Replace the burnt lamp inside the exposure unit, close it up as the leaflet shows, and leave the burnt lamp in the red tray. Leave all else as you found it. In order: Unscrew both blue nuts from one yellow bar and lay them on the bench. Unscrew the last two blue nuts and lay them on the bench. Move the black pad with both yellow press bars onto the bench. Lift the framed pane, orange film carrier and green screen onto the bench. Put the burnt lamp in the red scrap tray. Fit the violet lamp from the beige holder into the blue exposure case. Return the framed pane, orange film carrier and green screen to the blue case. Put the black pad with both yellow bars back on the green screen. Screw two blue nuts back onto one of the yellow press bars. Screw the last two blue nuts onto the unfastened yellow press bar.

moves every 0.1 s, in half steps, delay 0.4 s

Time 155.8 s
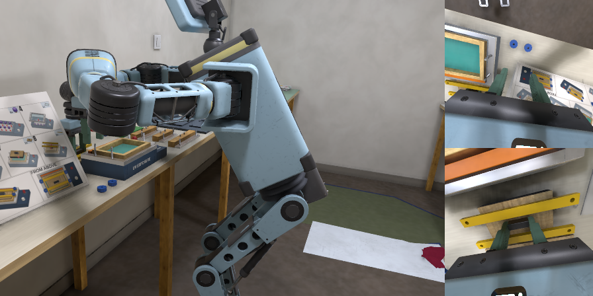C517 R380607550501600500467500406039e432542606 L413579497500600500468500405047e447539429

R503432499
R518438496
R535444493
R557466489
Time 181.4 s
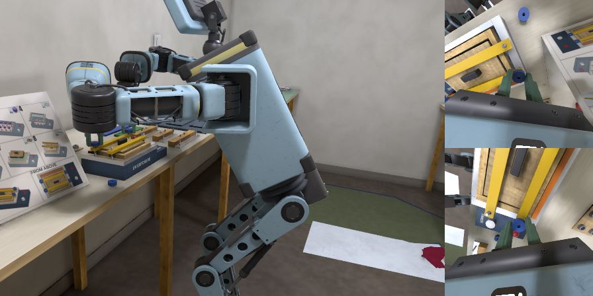C517 R420590567501600500400501506026e435527641 L406590521501600500404501472026e431543449

R501500498501610503500 L500500500501612503500
R500500500501610503500e504480497 L500500500501612503500e501498498
R500500500502612501500 L500500500501610503500
R500500500502612501500 L500500500501610503500
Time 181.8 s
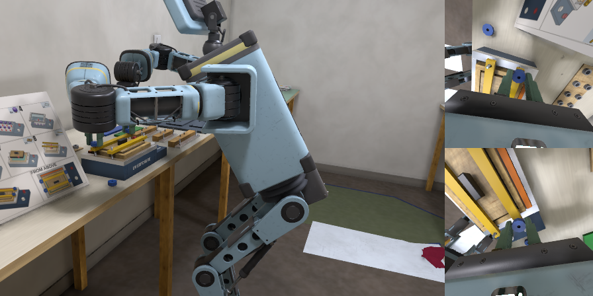C517 R420590567501600500431501573026e436524641 L406590521501600500411501545026e431543449

R500500500502612501500 L500500500501612503500e502500496
R500500500502612501500e504476488 L500500500500612500500
R500500500502610501500 L500500500500612500500
R500500500502610501500 L500500500500612500500
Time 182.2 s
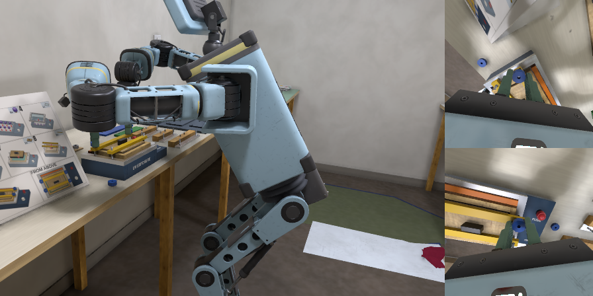C517 R420590567500600499509501600026e437521641 L406590521500600500475500597026e431544449

R500500500502612501500 L500500500499610502500e500498500
R500500500502582501500 L500500500499582502500
R500500500500536500500 L500500500500536500500
hold
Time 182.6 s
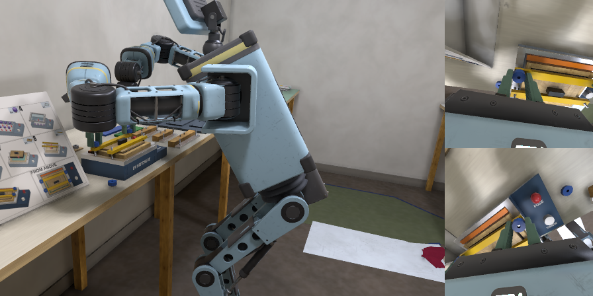C517 R420590567500600499581501559026e438516640 L406590521500600500557500582026e431544449

hold
R500500500500452500515 L500500500500452500514
R500500500500406500507 L500500500500406500507
R500500500501390498500e495516504 L500500500500390500500e500498500
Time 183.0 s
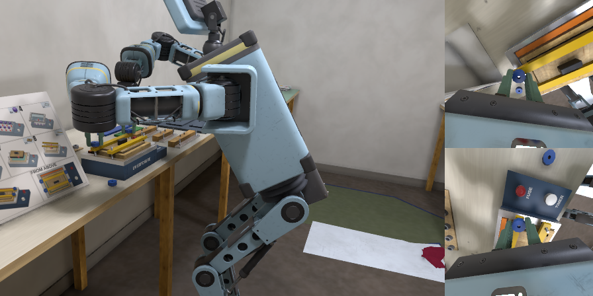C517 R420590567500600500599500515026e438514639 L406590521500600500588500547026e431544449

R500502500501388498500 L500500500500388500500
R501500498498388499500 L500500500500388500500
R500500500498390499500 L500502500501390498500e500498500
R499500502500390500500 L499500502503390499500
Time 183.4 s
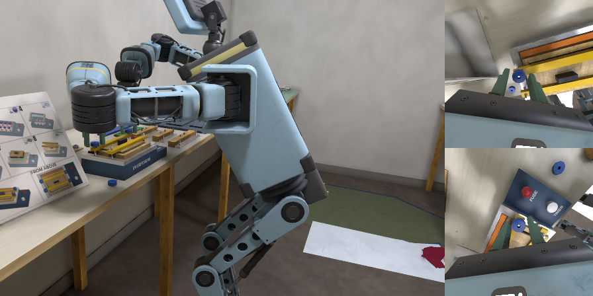C517 R420590567500600500576500565033e437517640 L406590521500600500550500587033e431544449

R500500500500388500500e497512501 L500500500500388500500
R501500498500388500500 L501500498500388500500
R500500500500388500500 L500500500500388500500e499496502
R500500500499388497500 L500500500501388498500
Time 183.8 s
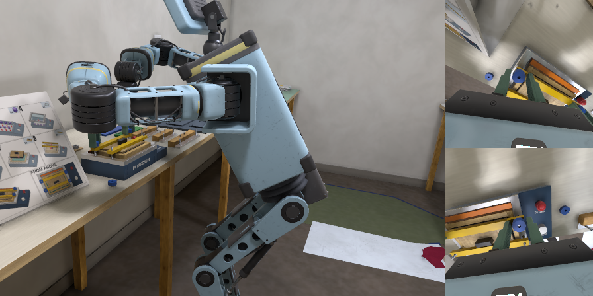C517 R420590567500600500511500599033e436522641 L405590522500600500478500597033e431544449

R500500500499388497500 L500500500501390498500
R500502500500390500500e499508502 L500500500500390500500
R500500500500390500500 L500500500500388500500
R500500500500388500500 L500500500500388500500e500494500
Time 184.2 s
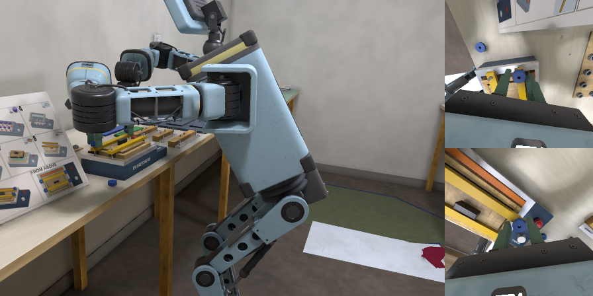C517 R420590567500600500432500573033e436525641 L406590522500600500412500547033e431543449

R500500500498388499500 L500500500501388498500
R500500500499388497500 L500500500503388499500
R500500500501390498500e496508500 L500502500500390500500e500500500
R500500500500390500500 L500500500500390500500
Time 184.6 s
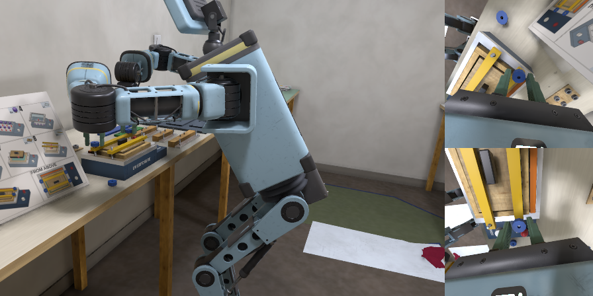C517 R420590567500600500401500486033e435527641 L406590521500600500411500454033e431543449

R500500500500388500500 L500498500501388498500
R500500500500388500500 L500500500501388498500e500498500
R500500500498388499500 L500500500500388500500
R500500500499388497500e499504497 L500500500500388500500
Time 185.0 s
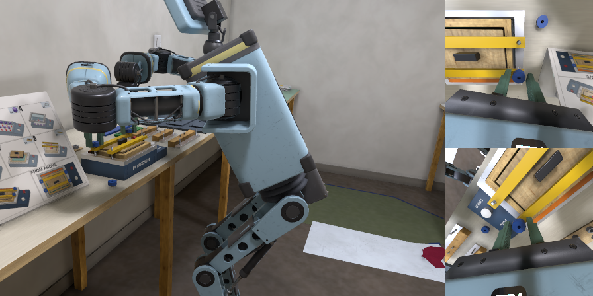C517 R420590567500600500436500423033e435530642 L405590522500600500465500406033e431543449

R500500500501390498500 L502500501502390501500
R500500500500396500487 L500500500502396501487
R500502500500466500500 L500500500500466500500e500496496
R500500500500554500500e500494500 L500500500500554500500
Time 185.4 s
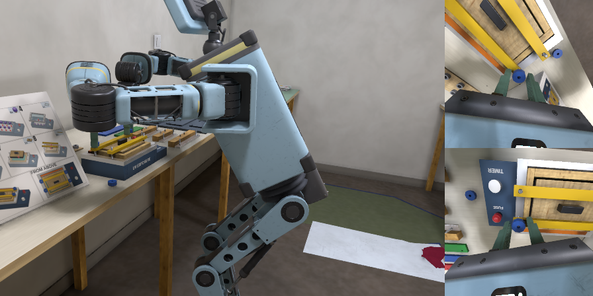C517 R420590567500600500527500404033e435532642 L406590522500600500558500418033e431543449

R501500498500600500500 L500500500500600500500
R501500498502612501500 L500500500500612500500
R501500498502614501494 L500500500500612500494e501498498
R501500498499614502500 L500500500499612502500
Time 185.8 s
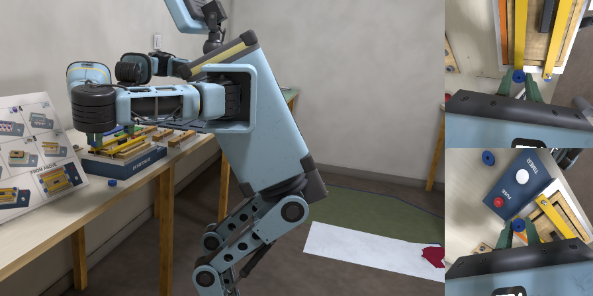C517 R420590567500600500557500418024e435533642 L406590522500600500581500441025e431543449

R501500498501612503500e502484496 L500500500499612502500
R501500498502612501500 L500500500499612502500
R501500498500612500500 L500500500499612502500
R501500498500612500500 L500500500499612502500
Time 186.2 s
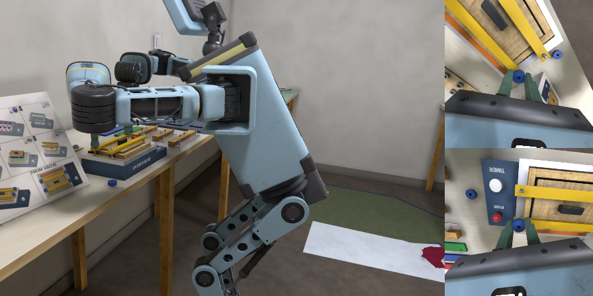C517 R420590567500600500476500403024e435531642 L406590521500600500510500400025e431543449

R501500498501612503500e501486498 L500500500499612502500
R501500498501610503500 L500500500499610502500
R501500498502610501500e499484497 L499500502499610502500e498496499
R501500498502612501500 L499500502499612502500
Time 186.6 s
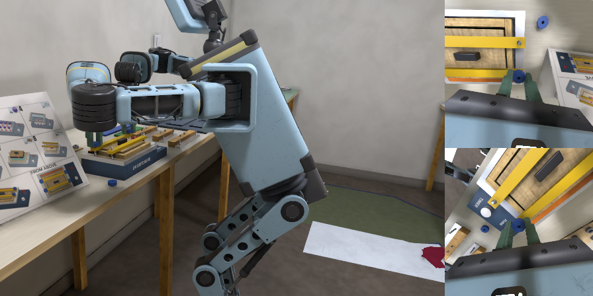C517 R420590567501600500407501464024e435529642 L406590521500600500424500435024e431544449

R501500498501612503500 L500500500499612502500
R501500498501610503500e504482497 L500500500499612502500e500498500
R501500498501610503500 L500500500501612503500
R501500498502612501500 L500500500501612503500
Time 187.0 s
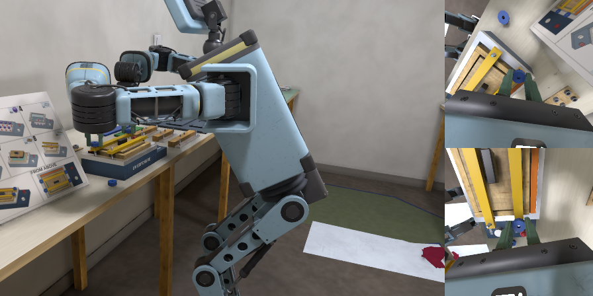C517 R420590567501600500407501537024e436526641 L406590521501600500400501504024e431544449

R501500498502612501500 L500500500501612503500e502498496
R500500500502612501500 L502500501501612503500
R500500500502612501500e504478493 L502500501501610503500
R500502500502612501500 L502500501501610503500
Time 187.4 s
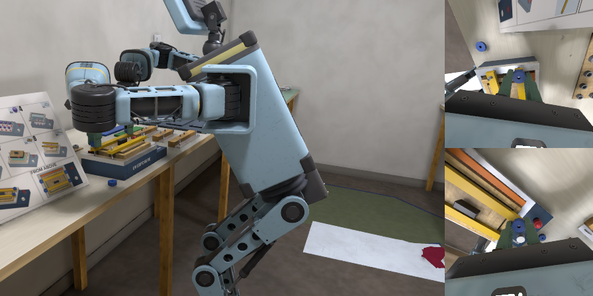C517 R420590567501600499477501597024e436523641 L406590521501600500446501584024e431544449

R500502500502610501500 L500500500500612500500
R500502500504610502500 L500500500500612500500e501496498
R500502500504612502500 L500500500500612500500
R500500500502582501500 L500500500500582500500
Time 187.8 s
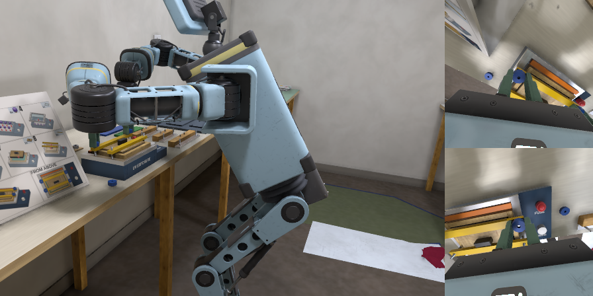C517 R420590567500600499550501587024e437519641 L405590521500600500518500598024e431544449

R500500500500536500500 L500500500500536500500
hold
hold
R500500500500454500514e499502497 L500500500500454500514
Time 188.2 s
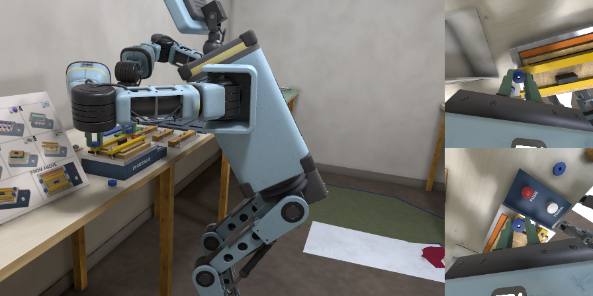C517 R420590567500600500597500523024e438515639 L406590522500600500584500554024e431544449

R500500500500408500509 L500500500500406500509
R500500500500392500500 L500500500500392500500e501496498
R500500500501390498500 L500500500500392500500
R500500500501390498500 L500500500500392500500
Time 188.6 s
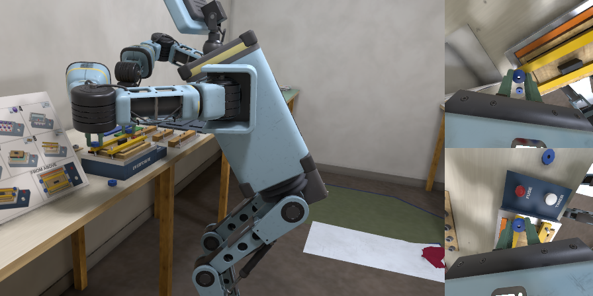C517 R420590567500600500596500528031e438515639 L406590522500600500581500558033e431544449

R500502500498392499500 L500500500501390498500e500500500
R500500500498392499500 L500500500500390500500
R500500500500392500500 L500500500500392500500
R500500500500392500500e496510500 L502500501500392500500e500498496
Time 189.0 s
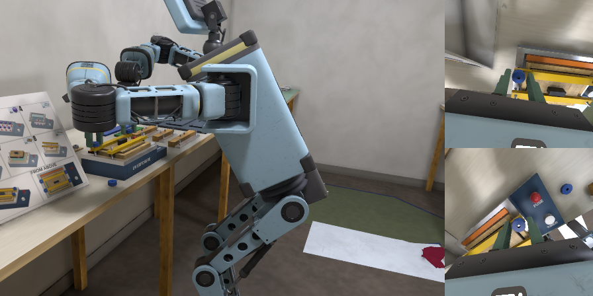C517 R420590567500600500553500585033e437520640 L406590522500600500522500598033e431544449

R501500498500390500500 L500500500500392500500
R501500498498390499500 L500500500501392498500
R500500500499392497500 L500500500503390499500e502498496
R499500502501392498500 L500500500500390500500
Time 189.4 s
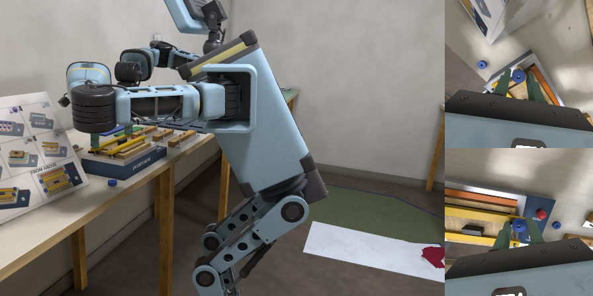C517 R420590567500600500473500596033e436523641 L406590522500600500442500582033e431544449

R500500500500392500500e499508502 L500500500500392500500
R500502500498392499500 L500500500500392500500
R500500500500392500500 L500500500501392498500
R500500500500390500500e500506500 L500500500501392498500e499498502
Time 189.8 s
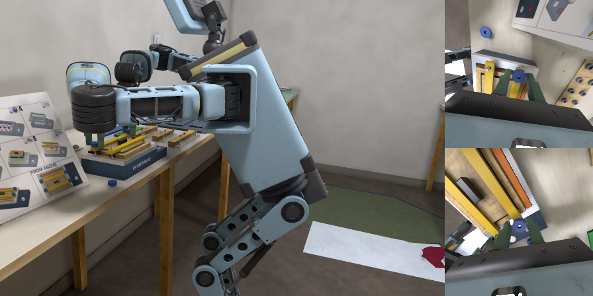C517 R420590567501600500406500535033e435527641 L406590522500600500400500501033e431543449

R500500500500390500500 L500500500500390500500
R500500500501392498500 L500500500500390500500
R500500500499392497500 L500500500503392499500e501498498
R500500500498392499500 L500500500503392499500
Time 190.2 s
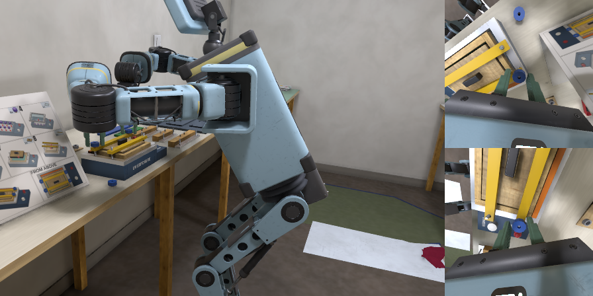C517 R420590567500600500411500454033e435529641 L406590522500600500431500427033e431544449

R500500500500392500500e499504497 L500500500500392500500
R500500500500392500500 L500500500500392500500
R500500500500406500487 L500500500500406500487
R500502500500484500500 L500502500500484500500
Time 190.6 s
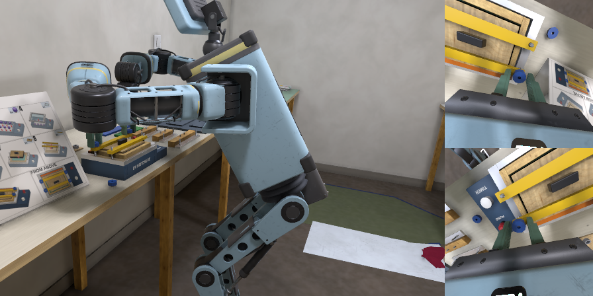C517 R420590567500600500474500403033e435532642 L406590522500600500508500400033e431543449

R500500500500566500500e500490496 L500500500500566500500
R501500498500602500500 L500500500500602500500
R501500498500608500500 L500500500500610500500e499496502
R501500498500610500494 L499500502500610500493
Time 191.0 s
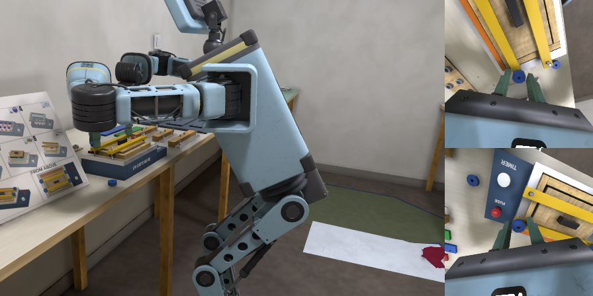C517 R420590567499600500527500404025e435532642 L406590522500600500558500418026e431544449

R501500498502610501500 L499500502500610500500
R500500500502608501500e501486498 L499500502499608502504
R500500500500608500500 L499500502499608502500e499496502
R500500500502610501500 L499500502500610500500
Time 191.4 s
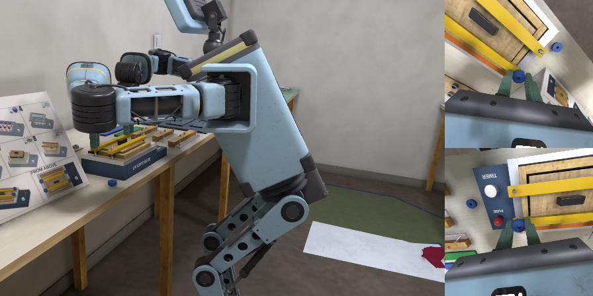C517 R420590567500600500459500409024e435530642 L406590521500600500491500400025e431543449

R500500500502610501500 L499500502500610500500
R500500500502608501500 L499500502499608502500e499498502
R502500501502608501500 L499500502499608502500
R502500501502610501500 L500500500500610500500
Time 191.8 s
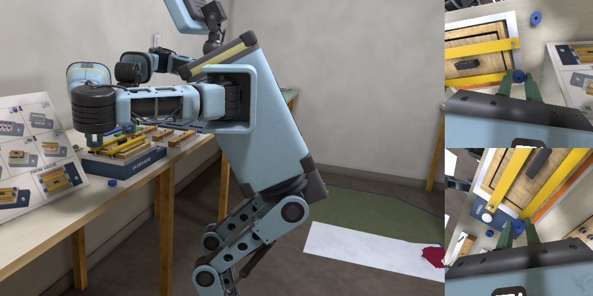C517 R420590567500600500405500469024e435528641 L406590521500600500420500440025e431544449

R502500501502610501500e503484499 L500500500500610500500
R502500501502608501500 L500500500499608502500e500496496
R503500499502608501500e504480497 L500500500499608502504
R503500499502608501500 L498500499499608502500
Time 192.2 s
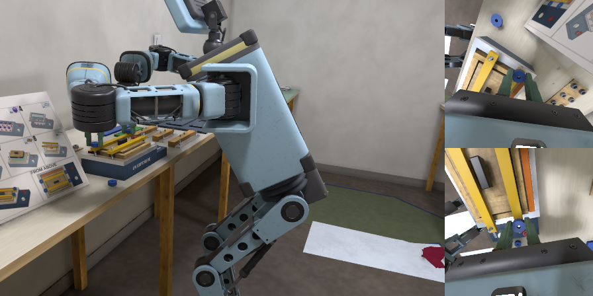C517 R420590567501600500414501550024e435526641 L406590522500600500402500519025e431544449

R503500499502608501500 L498500499499610502500
R503500499502608501500 L497500501499610502500
R503500499502608501500 L497500501499608502500e500498500
R503500499502608501500 L499500502501608503500
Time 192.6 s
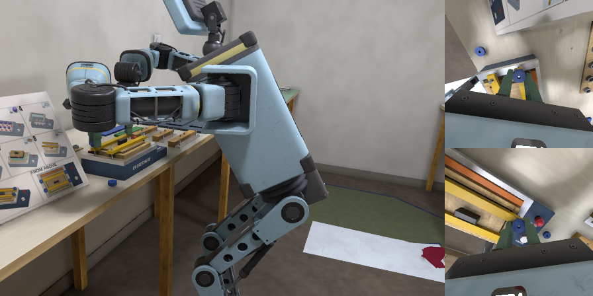C517 R420590567501600499479501598024e436522641 L406590522500600500448500585025e431543449

R503500499503610499500e504476488 L499500502501608503500
R503500499503610499500 L499500502500610500500
R501500498502602501500 L499500502500602500500e499496502
R500500500500496500500 L500500500500496500500
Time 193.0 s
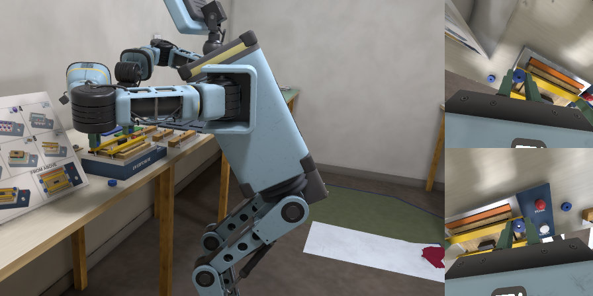C517 R420590567500600499558501581024e437519641 L406590521500600500528500596025e431544449

hold
hold
L500500500500498500500
hold
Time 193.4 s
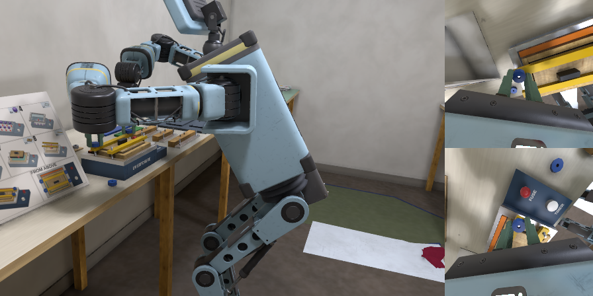C517 R420590567499600500597501526024e437516639 L406590521500600500582500557025e431544449

hold
L500500500500510500500
L500500500500526500500
L500500500500536500500
L500500500500488500500
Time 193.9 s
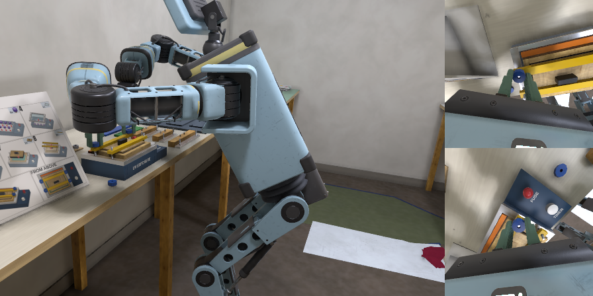C517 R420590567500600500590501543024e437517640 L406590521500600500571500571024e431544449

hold
hold
hold
hold
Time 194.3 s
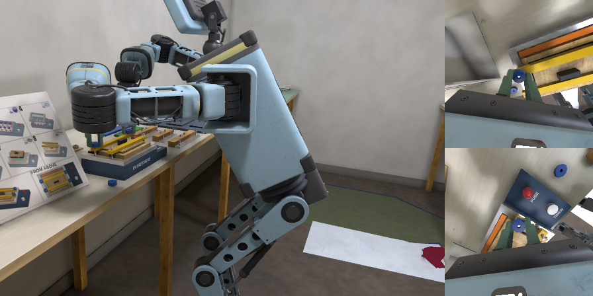C517 R420590567500600500590501543024e437517640 L406590521500600500580500560024e431544449

R500500500500500500515 L500500500500498500514
R500500500500500500514
hold
hold
R500488500 L500490500
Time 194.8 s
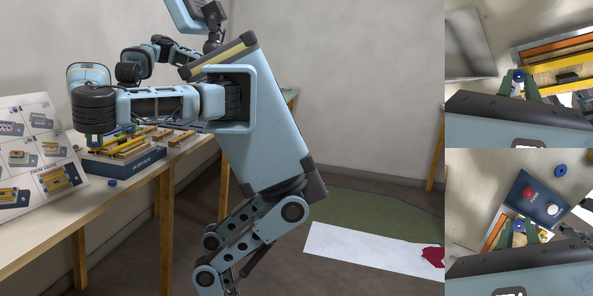C517 R420590567500600500590501543024e437517640 L406590521500600500573500568029e431544449

R500468500 L500470500
R500458500500484500500 L502460501500482500500
R501462503500456500500 L503464499500450500500e500478500
R503474506500432500500 L505476496500428500500e504480493
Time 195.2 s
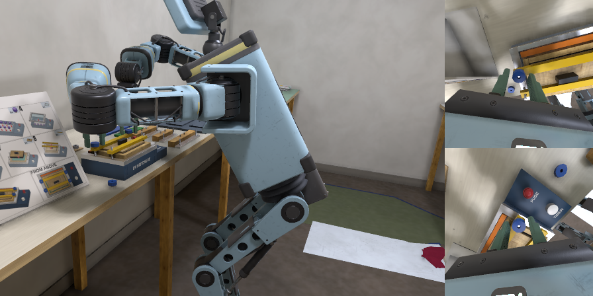C517 R420589567500600500590501543038e437516640 L406589521500600500573500569038e431544449

R506488510500418500500 L507488490500416500500
R510496514500410500500 L511496488501410498500
R511498517500408500500 L512498486501408498500
R511500517500408500500e503512520 L512502486500408500500e510494485
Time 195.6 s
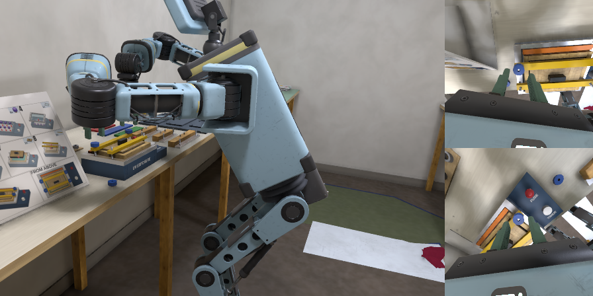C517 R420581568499600499567501574038e439514641 L406582521500600500539500592038e431540449

R511502517501408498500e503510520 L512502486500408500500e510492485
R513500518500408500503e503512520 L512500486500408500503e509496482
R512502520500408500500e504516522 L512502486501408498500e509498487
R510502519500408500500e504518522 L511500488501408498500e510498485
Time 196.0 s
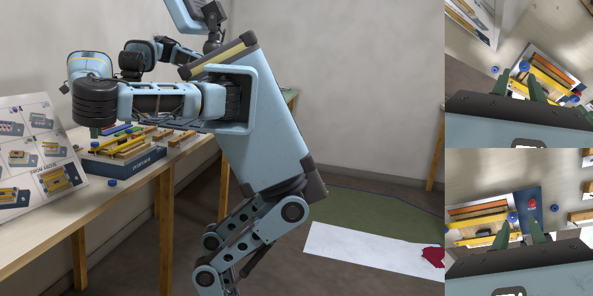C517 R423581571499600499512501599038e439518646 L409582518500600500479500598038e433539446

R510500519500408500500e506514519 L512500486500408500500e511494488
R513500518500408500500e506514519 L514502487500408500500
R513500518500408500500e506514519 L512500486501408498500
R511502517500408500500e507510517 L512500486501410498500
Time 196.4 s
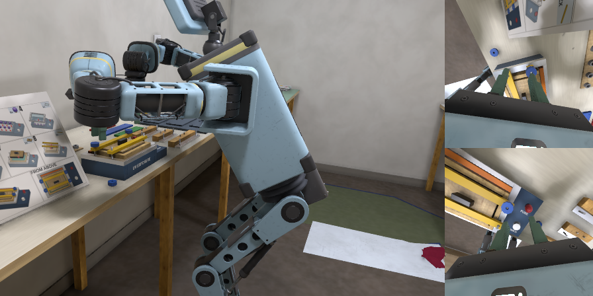C517 R425581576499600499437500578041e440521651 L412582515500600500415500553041e435538442

R511502517500406500500 L512502486500410500500
R510500519501406498500 L512502486500408500500
R510498519500408500500 L511498488500408500500e512494486
R513502518500408500500 L514500487501408498503e513490489
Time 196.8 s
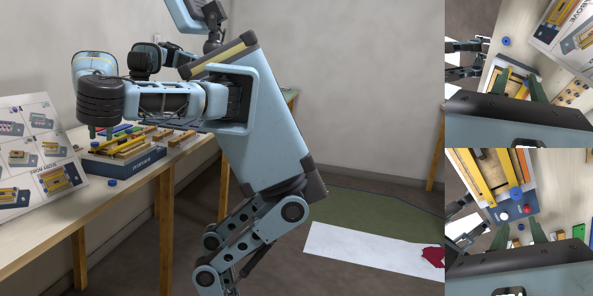C517 R428581580499600499402500518041e442524655 L414582511500600500401500486041e438537439

R513502518500408500500 L512502486501408498500e513492489
R511502517501408498503 L512502486501408498500
R510502519501408498500 L512502486500408500500
R510500519500408500500 L512500486500408500500
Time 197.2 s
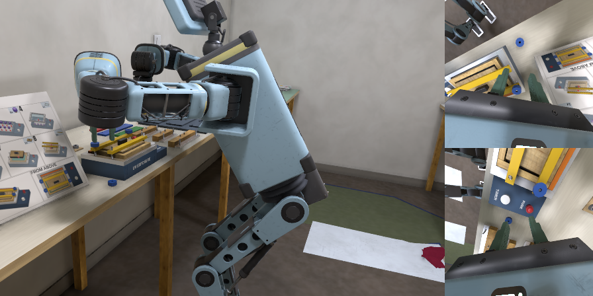C517 R430581583499600499410499457041e443527660 L417582509500600500428500431044e441537436

R513500518500408500500e510508516 L514500487501408498500
R511500517500408500500e511506517 L514500487501410498500e514494487
R510502519500408500500e512508515 L512502486500410500500e515494485
R510506519500408500500e511510517 L512502486500408500500e515492488
